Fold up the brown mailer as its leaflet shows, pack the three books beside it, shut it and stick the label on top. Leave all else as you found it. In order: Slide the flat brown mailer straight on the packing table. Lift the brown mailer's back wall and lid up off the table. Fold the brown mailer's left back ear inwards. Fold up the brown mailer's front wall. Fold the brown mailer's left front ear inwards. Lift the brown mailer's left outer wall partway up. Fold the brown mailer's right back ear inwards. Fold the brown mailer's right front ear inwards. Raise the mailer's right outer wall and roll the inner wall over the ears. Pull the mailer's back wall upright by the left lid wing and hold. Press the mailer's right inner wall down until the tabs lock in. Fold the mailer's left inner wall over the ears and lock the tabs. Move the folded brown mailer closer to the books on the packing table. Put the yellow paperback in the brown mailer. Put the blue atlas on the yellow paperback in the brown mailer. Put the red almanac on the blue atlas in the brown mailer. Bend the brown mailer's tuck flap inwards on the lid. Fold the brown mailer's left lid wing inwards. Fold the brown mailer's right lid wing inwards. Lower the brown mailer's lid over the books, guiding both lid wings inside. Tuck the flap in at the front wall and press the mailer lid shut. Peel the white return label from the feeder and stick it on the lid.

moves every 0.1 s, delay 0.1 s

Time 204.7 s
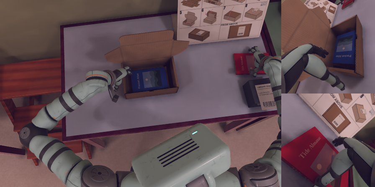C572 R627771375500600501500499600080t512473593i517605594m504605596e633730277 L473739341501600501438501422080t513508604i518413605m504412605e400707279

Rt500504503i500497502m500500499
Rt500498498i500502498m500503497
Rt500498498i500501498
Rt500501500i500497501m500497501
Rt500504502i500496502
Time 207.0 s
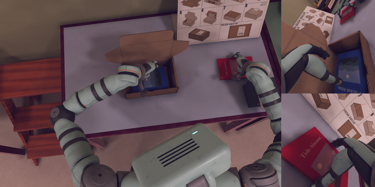C572 R606771368500600502495498600080t512480598i518598598m504598600e631735275 L502741350500599511430508429067t513500606i518422606m504419605e421715296

R463499489500498500500 L549502514506505500500t500500499i500499500m500501500
R463499489500497501500 L549502514506506500500t500494500i500504500m500503500
R463499488500497501500 L549501513506506499500t500508498i500493499m500496500
R463499488500497500500 L549501513507505499500m500497500
R462499490 L537501510506504500500
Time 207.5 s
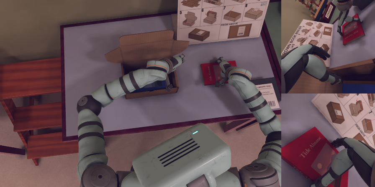C572 R584771362500600502491498600080t512480598i517598598m503598600e626740275 L532742360502597522423515438063t513498605i518423606m504421605e444718306

R462498494500498500500 L517500504
R470498497
R485499499
hold
Rt500504501i500489504
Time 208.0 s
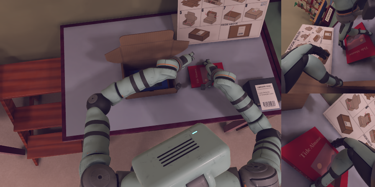C572 R571770360500600502488498599080t513480598i517598599m504598600e619743279 L539743362502597526421518441070t513502604i518420605m504419605e453718308

hold
R500498499t499502501i500495502m500497501
R500497499t499500500i499500500m499500500
R500491499t499499499i500501499m500501499
R500481499t498498499i500501499m500501499
R499480499t499497498i500502498m500502498
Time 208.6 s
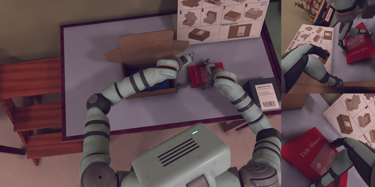C572 R571769360500600502488498599080t514480597i517599598m503599600e619743279 L539743362502597526421518441070t513502604i518420605m504419605e453718308

R499490499t500497498m500504497
Ri500502499m500503498
hold
R499498499i500501500
R501496500501496500500t500505503i500496503m500495504
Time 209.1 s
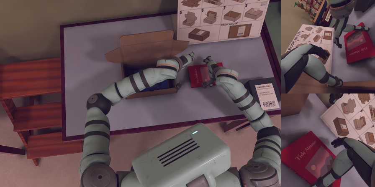C572 R571765360500600502488498599080t512476595i517602596m504603597e619742281 L539743362502597526421518441070t513502604i518420605m504419605e453718308

R505493502502489499500t500511507i500490506m500489507
R509492503504485499500t500511507i500488507m500488507
R509491503505484500500i500488507m500487505
R509491502504483499500t500505502i500489504m500488502
R509492502504483499500t500507502i500490502m500490501
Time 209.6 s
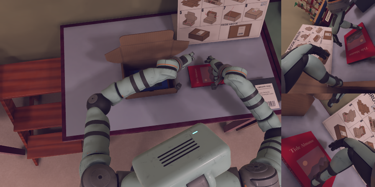C572 R574762361500600507469493595080t512487602i517591603m504591604e625738279 L539743362502597526421518441070t513502604i518420605m504419605e453718308

R509492503504484499500m500495500e507494498 L505500500
R509492503504484499500t500508501m500497500 L515503501
R509493503504484499500t500501501i500497501 L521504501
R509495503505484499500t500512503i500491501m500494500 L523505501
R509497503505483499500t500503500i500498500m500499500 L521507501
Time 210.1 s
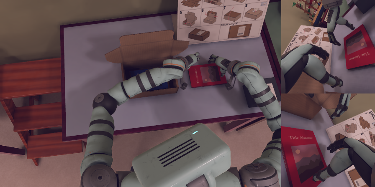C572 R580758364498599515438487577072t512495604i517580606m504581605e630734278 L546745363502597526421517441070t513502604i518420605m504419605e459718308

R508498503504483499500t501511501i500496500m500498500 L517510501
R507499503504484499500t501514500i500494500m500497500 L511515500
R507501503504484499500t500496499i500504500m500502500 L505519499
R507503503505483499500 L502522499
R507503503505483499500 L501523499
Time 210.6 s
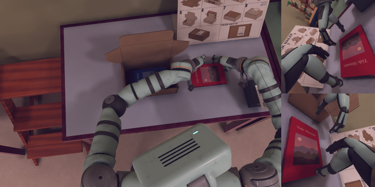C572 R585759366494597522417483552059t513505606i517575606m504578605e632731278 L554754364502597526421517441070t513502604i518420605m504419605e467720307

R506502502503487499500 L500518499
hold
hold
L499498498
hold
hold
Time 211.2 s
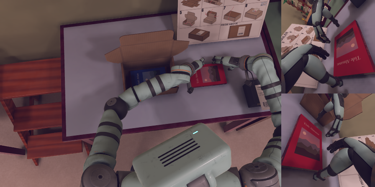C572 R587760368491597525410482539070t513498605i517580606m504580605e630731280 L554760364502597526421518441070t513502604i518420605m504419605e469724305

R499507499 L499507500
R498515498500501500500 L499515500500501500500
R497516498 L500515500
R496512499 L501511499
R494505499 L503506499
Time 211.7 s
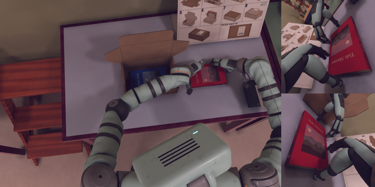C572 R586767367491597524410482540070t513498605i517580606m504580605e629734279 L554766364502597526421517442070t513502604i518420605m504419605e470725304

R493500498 L505501499
R493498498 L506498500
R493498498 L506497500
R495498498
R497498499t501502500 L501498498
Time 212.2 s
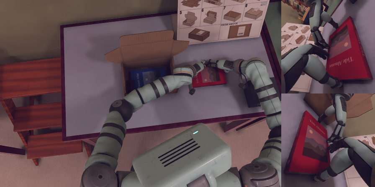C572 R583768367491597524410482540072t511495604i517580606m504580605e628735279 L558768364502597526420517442072t512504604i518420605m504419605e473725304

R498498499t502504501 Lt502497501
Rt502505501 Lt502496501
R499497499 L500497499t502495501
R499491499t503506501 L500491499t503494501
R498484499t503507501 L499484499
R498475499 L499475498t503494501
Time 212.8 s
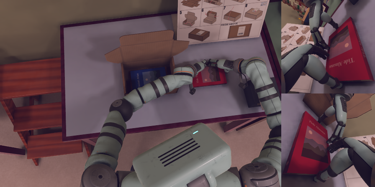C572 R583766367491597524410482540072t511495604i517580606m504580605e628735280 L558766365502597526420517442072t511505604i518420605m504419605e473725304

R498467499t504507501 L500467498t503493502
R498459498t504507501 L500459498t504493502
R496456498 L498456498t504492502
R488461497t504508501e501486511 L490461496t504491501
R478470496 L480470495t504491501
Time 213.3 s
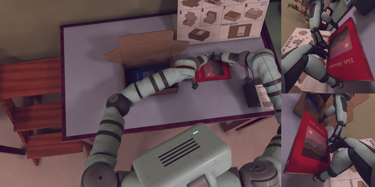C572 R582747367492597525410482539072t512496604i517580606m504580605e632726282 L557747364502597526420517442072t512505604i518420605m504419605e471718307

R467481494t504509501 L469481494t504491501
R458490492 L460490492
R453495491 L456496490t505491501e458504496
R451497490t505509501 L455497490500499499500
R451497490 L454498490
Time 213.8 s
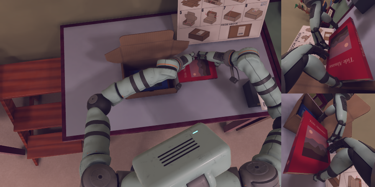C572 R562742364492597524410482540071t512496604i517580606m504580605e628725288 L537741361502596527420518442071t512503604i518420605m504419605e453718308

R451497491500499500500t505510502 L454498490499499500500t505490501
R451497491e472508516 L454498491
R451497490t505511502 L455498491
R451497490 L455498490t505490501
R452497490 L455498490
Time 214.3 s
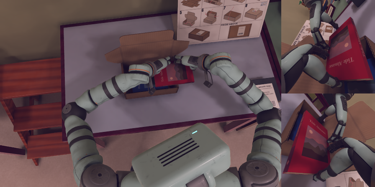C572 R537742359492597524409483539071t512497604i517580606m504580605e616728296 L511741356503596526421518441071t512503604i518420605m504419605e430719300

R452497490 L455498490t506489502
R453498492t506511501 L457499492
R463502502501500501500 L467503503500499500500t506489502
R476506511t506512501 L479506512t506488501
R489505509500500501500 L492504510
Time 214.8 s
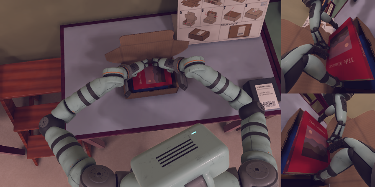C572 R515743358492597525409483538070t512497604i517580606m504580605e600729303 L489743355502596527421518441071t512504604i518420605m504419605e412716288

R496500503 Lt506487501
hold
hold
hold
Lt506487501
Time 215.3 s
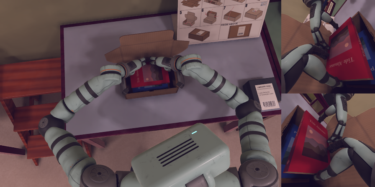C572 R513744360492597525409482538070t512497604i517580606m504580605e597729304 L488744357502596526421518441071t512503604i518420605m504419605e411716288

Rt506513501
R499501499 L502502499t506486501
R499512499 L503513500
R499522500e494515492 L503523500
R499527500 L503527499
R498525499 L503526499t506487502
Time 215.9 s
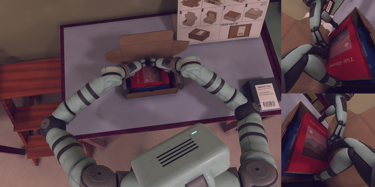C572 R514750361492597525409482538070t512498604i517580606m504580605e596732302 L488750358502596526421518441070t512502604i518420605m504419605e412720287

R498518498 L503518499
R498511497 L503510498
hold
R498499498t507513501
Lt507487501
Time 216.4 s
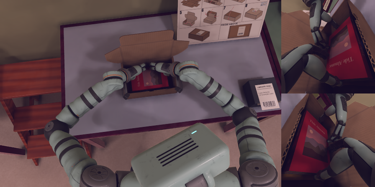C572 R514760361492597525409482538070t512498604i517580606m504580605e595737299 L488759358502596526421518441070t512502605i518420605m504419605e413725284

hold
Rt507508503i500505500m500505500 L503498499t507492502i500495500m500495500
R500497499t507505502i500506499m500507500 L502498498t507495502m500493500
R501497499t507504502i500506499 L500498498t507496502i500495500
R502498499t506504501 L499498499t506497501i500497500
Rt504503501 L499498499t505497501
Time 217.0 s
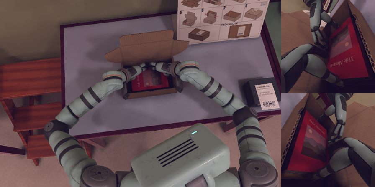C572 R514759361491597525409482538077t515496605i517586605m504587605e596736299 L487759357502596526421518441078t515504605i518414605m504413605e413725284

Rt503502501m500501500 Lt504499500
Rt502501500 Lt502500500
Rt501500500 Lt501501500
Rt500499500 Lt500501500
R501498499t499497499i500502499m500502500 Lt500503499i500497499m500498500
R502498499t499496499 L499498499t499504499
R503498499t498496499 Lt498505499i500497499
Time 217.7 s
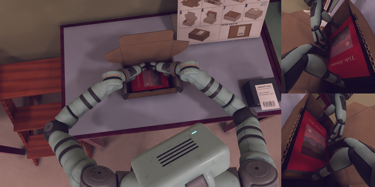C572 R514759361491597525409482538080t516494605i517588605m504588605e596737299 L487759357502596526421518441080t516506605i518414605m504412605e413725284

Rt498497499 Lt497504499
R501498499t498498499 L500498499
Lt498501500
hold
hold
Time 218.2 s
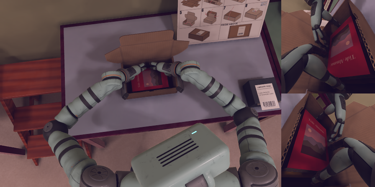C572 R515759361491597525409482538080t513490603i517586605m504589605e596737299 L486759357502596526422518441080t513511603i518411604m504411605e412724284

hold
R501498499
hold
hold
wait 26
R501486499 L500486498
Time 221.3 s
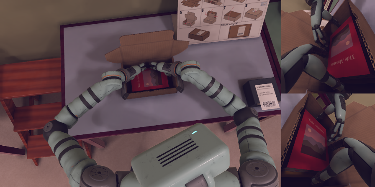C572 R515759361491597525409482538080t513490603i517588605m504589605e596736299 L486759358502596526422518441080t513511603i518411604m504411605e412724284

R501472498 L500472498
R501463497500501501500 L501464496499499498500
R500461496 L500463496499498496500
R499470496499503503500 L499474495498496491500
R497481496499505505500 L498486495497493487500
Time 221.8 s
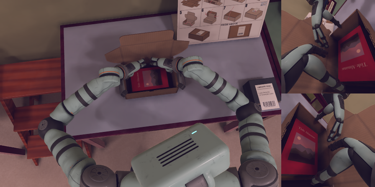C572 R515745360491596525410481539080t513490603i517588605m504589605e598730303 L486745357505597526423520439080t513511603i518411604m504411605e410717286

R495485497499506505500 L498492496497492485500
R495485497499506505500 L498493496497492484500
R496486496499506505500 L498493495497492484500
R496486496499506506500 L498493494497492484500
R496486496499506506500 L499494494497492485500
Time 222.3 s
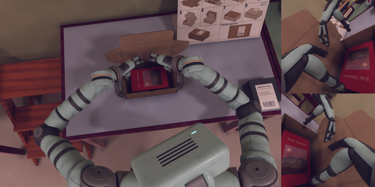C572 R512736359485596524417474549080t513490603i517588605m504589605e597729304 L486740354528593522441535428080t513511603i518411604m504411605e406720279

R497486496499506505500 L499494495497492485500
R497486497499505505500 L499494495497492484500e502518485
R496486497499505505500 L499494495497492484500e503520485
R496485496499506505500 L499494495497492485500
R496485496499506505500 L499494495497492485500
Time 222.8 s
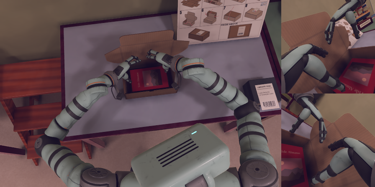C572 R510729357477594524426467559080t513490603i517588605m504589605e595730304 L485737352552582523465545418080t513511603i518411604m504411605e405729271

R496486496499506505500 L500493494498492485500
R496486496499506505500 L499494494498492485500
R496485496499506506500 L499494494497492484500
R496486497499506506500 L500494494497492484500
R496487497499506505500 L500494495497492485500
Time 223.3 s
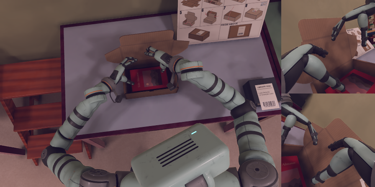C572 R507722356471592525437462568080t513490603i517588605m504589605e592730305 L485734349570566528492546412080t513511603i518411604m504411605e409740262

R496486496499506505500e490502500 L500494495497492485500
R496486496499505505500e490502500 L500494494497492484500
R497486496500505505500 L500494494497492484500
R497486496500506505500 L500494494497492485500
R496486496499506505500 L501494494497492485500
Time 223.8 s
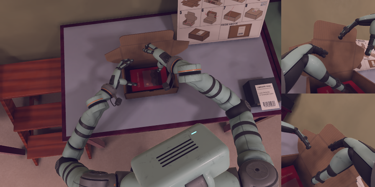C572 R504716354465590526447458574080t513490603i517588605m504589605e587730305 L485731347581547536517540410080t513511603i518411604m504411605e419752253

R496486496499506505500 L500494495497492485500
R496485496499506505500 L500494494498492485500
R496485496499506505500 L501494494498492484500
R496486496499506505500 L501494494497492484500
R496486496499506506500 L501494494497492485500e534511488
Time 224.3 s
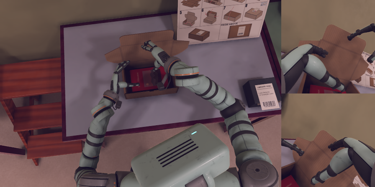C572 R501708353459587529462455581080t513490603i517588605m504589605e582729306 L484727345585521548543525413080t513511603i518411604m504411605e437763244

R496486496499506506500 L502494496497492486500e529507491
R496486496499506505500 L509492503497494488500e526504502
R496486497499506505500 L517490511498496491500e524502515
R496487499500505505500e492496502 L526488521499497495500e518499529
R495489503501504506500e499493505 L531488528e509494539
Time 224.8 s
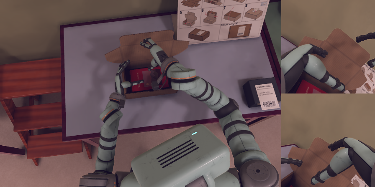C572 R499700351454583532476454586080t513490603i517588605m504589605e575728306 L488723346582504558557508418080t513511603i518411604m504411605e453766243

R493493517503503508500e508490506 L526490530e499491539
R491497530504501510500e509494504 L517494526e493490533
R490502536505500512500e506500500 L508496515e494494519
R491508533505499513500
R495515513501500511500
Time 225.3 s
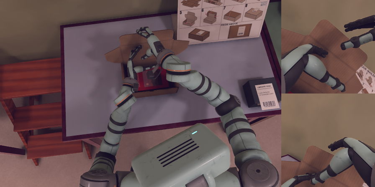C572 R494698364443573538488447584080t513490603i517588605m504589605e577725308 L499719360581503559558506419080t513511603i518411604m504411605e454763260

R500519491496501509500
R503512478490500507500 L500499498
R503502474485498504500e502504498 L500500499e493499502
R503502477483497502500i499497501e503497502 L500501500e490498503
R504505481482496502500i498495502e502498501 L501502501m500498500e491498503
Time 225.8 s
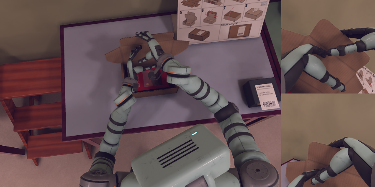C572 R493704360432567529496456590080t513490603i519593603m504589605e577732304 L499719360581503559559507419080t513511603i518412604m503412606e452762260

R505508483482495502500e507498502 Le492498503
R505511485482494502500i496493502e509498502 L500501501i499498499m499497499
R505511486482493503500i497495502 L500501501m499496499
R505514486484493503500m498495501 L499502500i499497499
R503519490492496502500m497493502 L488510496m499495499
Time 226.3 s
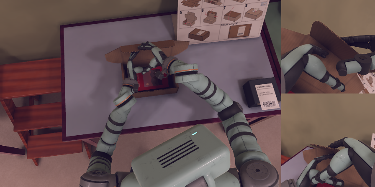C572 R495708350427568501488486598080t513490603i517588605m506595604e580732304 L499720360581503559559507419080t513511603i518413605m504413606e450762260

R500520495499500502500i501501500m497491502 L475517491i500495498m499494499
R496498502499505503500i501502499m496490502 L466515489m499494499
R494473507498508505500i501502499m496492502 L462510488
R496467505498508505500m496495501 L461508487i500499500m500499500
R501471498498508505500m498498501 L465506487m500503501
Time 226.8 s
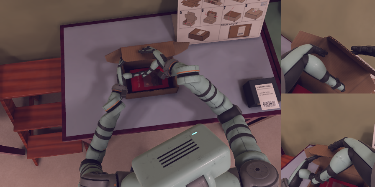C572 R495708349422563499492491599080t513490603i517586605m503587605e579734302 L485727355581503559558507419080t513511603i517411604m503407605e437762251

R508480480499507505500m500501500e500500500 L480503491i501500500
R512489466500505505500m502504499e507508495
R510495475500503503500m502504499 L501498499
R505498490
Li499500500
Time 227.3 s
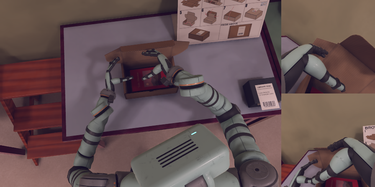C572 R497700341418556507504493600080t513490603i517585605m503588606e579734303 L475730352581503559558507419080t513511603i518411604m503410605e428759244

hold
hold
R501498499
hold
hold
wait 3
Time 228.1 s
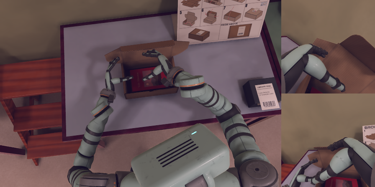C572 R498700340418556507504493600080t513490603i517586605m503589605e579734303 L475730352581503559558507419080t513511603i517411604m503410606e428759244

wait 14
R517507491500501503500 L491499499498499502500
R533517484499502506500 L481500498495498504500
R537524488499502506500 L479499497494498504500
R535529497499502505500 L479499498494498504500
R533532503499502506500 L478500499494497504500
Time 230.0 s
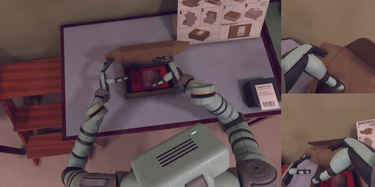C572 R508706336414551509507494600080t513490603i517586605m504589605e589744294 L469730352579510560560504420080t513511603i517411604m503410606e422756244

R532533506500501506500 L478500499495497504500
R532533506500501505500 L480500499495497504500e482486500
R532534506499501505500 L482499501495497504500e485487502
R531535507499501506500 L489497507496496503500e497496509
R529536508499501505500 L496497514498494502500e509504516
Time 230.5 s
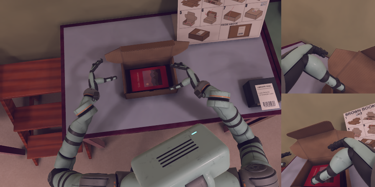C572 R524723339410542510510496599080t513490603i517587605m504589605e605755272 L458731352576521562563501423080t513511603i517411604m503410606e412749243

R526537510498500504500 L502497518499493501500
R521537510498499504500 L504496520500493500500
R510534509499499503500 L505495521500493500500
R499529507 L506495519500493500500
R490525506 L513496511
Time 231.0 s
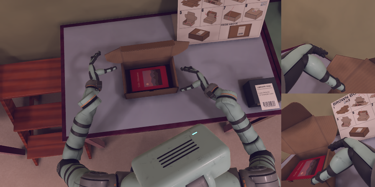C572 R538746345406534509509500600080t513490603i517587605m504589605e614756259 L457730362567524570573500431080t513511603i517411604m503410606e420753253

R486521504499500500500 L520498499500498500500
R490512502 L519501484e516511493
L516505472501498500500e512512480
Ri500502499 L517506469e514513476
L521506471500500500500e517512478
